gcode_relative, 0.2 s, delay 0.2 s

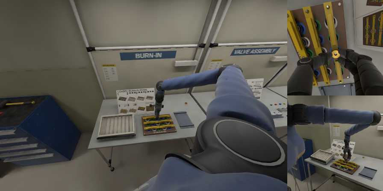R 558 -552 81, 0 0 -100, 73 -68 0, 16, tips 0 -20 176, 15 18 177, -15 19 178. Base. Camera 124 -61 888, 62 -45 -64, -59 -81 0

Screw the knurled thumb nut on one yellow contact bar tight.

G91 G1 X0.2 Y-0.4 Z0.0 A0.4 B-0.3 C20.4 S19.4
